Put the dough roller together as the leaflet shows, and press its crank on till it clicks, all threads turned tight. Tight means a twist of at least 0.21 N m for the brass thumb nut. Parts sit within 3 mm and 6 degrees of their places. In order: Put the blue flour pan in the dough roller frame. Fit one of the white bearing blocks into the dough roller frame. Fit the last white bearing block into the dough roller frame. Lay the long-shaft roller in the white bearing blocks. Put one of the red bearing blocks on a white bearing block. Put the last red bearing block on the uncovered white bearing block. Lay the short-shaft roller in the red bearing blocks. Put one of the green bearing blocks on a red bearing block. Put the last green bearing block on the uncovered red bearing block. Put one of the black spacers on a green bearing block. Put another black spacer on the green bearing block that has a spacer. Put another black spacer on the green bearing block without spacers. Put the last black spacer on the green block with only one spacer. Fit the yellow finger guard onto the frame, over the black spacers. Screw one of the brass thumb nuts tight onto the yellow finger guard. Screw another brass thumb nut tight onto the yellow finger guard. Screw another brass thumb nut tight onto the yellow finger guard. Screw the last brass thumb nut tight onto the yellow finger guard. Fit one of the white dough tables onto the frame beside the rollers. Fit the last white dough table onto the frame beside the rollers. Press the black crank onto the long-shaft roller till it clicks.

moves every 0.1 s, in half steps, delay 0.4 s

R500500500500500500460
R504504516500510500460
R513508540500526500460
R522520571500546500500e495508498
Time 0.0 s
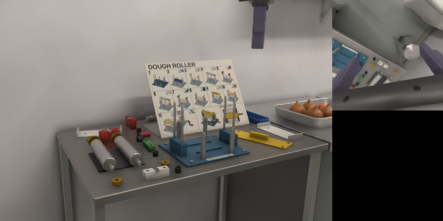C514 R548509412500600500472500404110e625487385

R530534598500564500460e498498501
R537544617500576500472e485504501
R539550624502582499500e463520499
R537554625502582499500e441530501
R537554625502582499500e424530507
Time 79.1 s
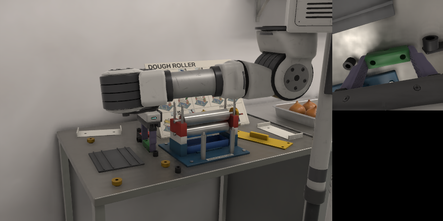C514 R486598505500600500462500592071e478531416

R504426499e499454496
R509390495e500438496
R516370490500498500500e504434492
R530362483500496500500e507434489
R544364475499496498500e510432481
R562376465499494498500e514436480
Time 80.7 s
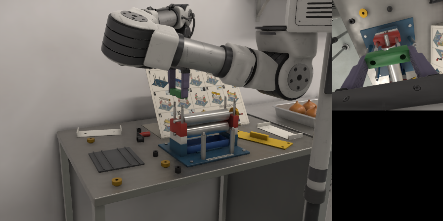C514 R510551491500600500455500589071e483505406

R500516500
R500518500
R500518500
R500520500
R500520500
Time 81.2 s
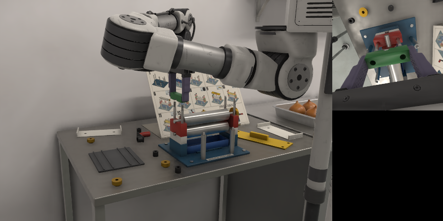C514 R510553491500600499454501589071e483506406

R500520500
R500520500
R500514500
hold
hold
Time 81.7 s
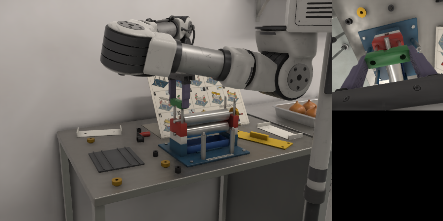C514 R510558491500600500454501589071e482508406

hold
R500522500e499504498
R500542500
R500544500
R500532500
R500518500
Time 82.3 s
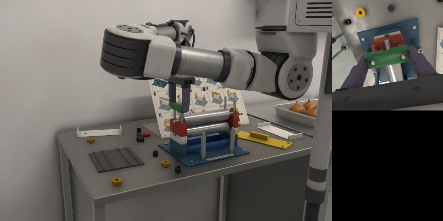C514 R510561491500600500454501589071e482510406

hold
hold
hold
R500500500499500498514
hold
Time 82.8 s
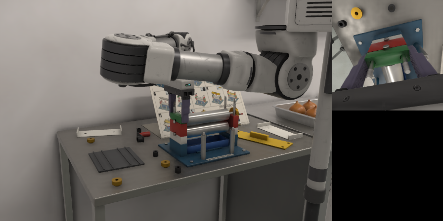C514 R511569491500600500454501589071e481514406

hold
hold
hold
hold
R500492500
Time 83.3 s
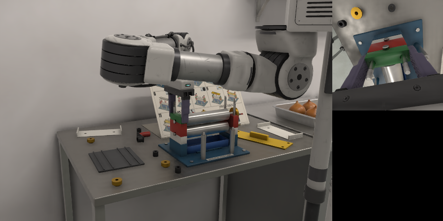C514 R511569491501600500454501589071e481514406

R500464500501500502500
R501436502e505464502
R502414510e505452513
R504406528500498500500e502446533
R508408561500494500500e497442567
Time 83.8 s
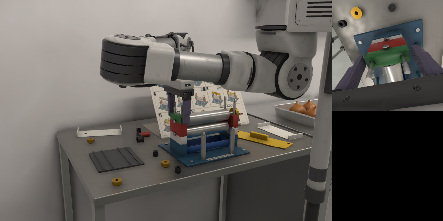C514 R511569491501600499454501589085e481514406

R510416590500492500500e496442599
R511428611500492500500e501446617
R512440619500492500500e509450622
R514452625500490500500e516460624
R513460627500490500500e523470626
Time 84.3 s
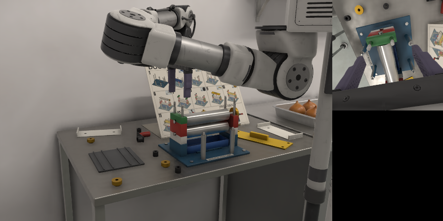C514 R511548497500600500452500588085e482502413

R514466629500490500500e530476623
R512470630503490501500e538484620
R512474632503488501500e548488619
R512478632503488501500e558494622
R513482634501490502500e568500622
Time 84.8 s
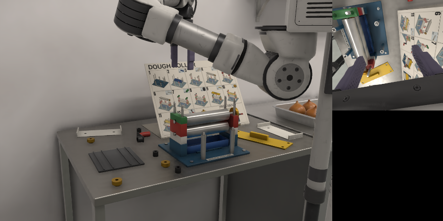C514 R514532528500600499445501584085e485490445

R512486630501490502500e577506617
R511492617501490502500e583512608
R509498599503492501500e577518593
R505506573503494501500e562516569
R500510547501496502500e546510543
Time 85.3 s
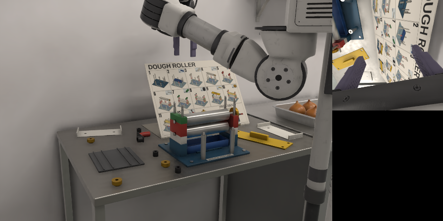C514 R518525563500600499438501578085e499487478

R498508522
hold
hold
hold
hold
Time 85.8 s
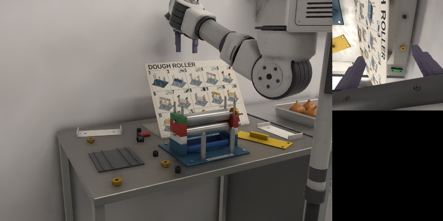C514 R520524585500600499433501574085e517490499

R529496504503506501461
R564492506504512505500
R600494510505522509500
R620498513509528512500e528484513
R631504520509532514500e543482518
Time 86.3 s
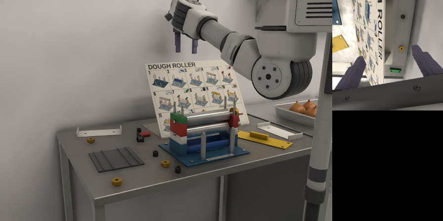C514 R520525586500600499433500574085e518490500

R632508524510536516500
R631514531509540518500
R628520534509542520500
R624526542509546524500e587506538
R620530547509550529500e599510538
